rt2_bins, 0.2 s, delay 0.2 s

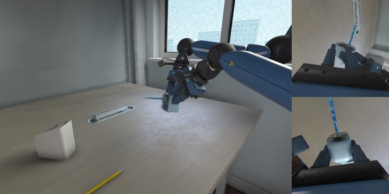R 601 50 139, 7 30 -95, 91 -42 -7, 56. L 541 114 172, 72 -5 -69, 63 -37 68, 28. Camera 195 600 355, 69 -66 -29, -70 -72 -1

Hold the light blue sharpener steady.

0 136 144 133 131 136 106 129 153 110 125 140 111 126 178
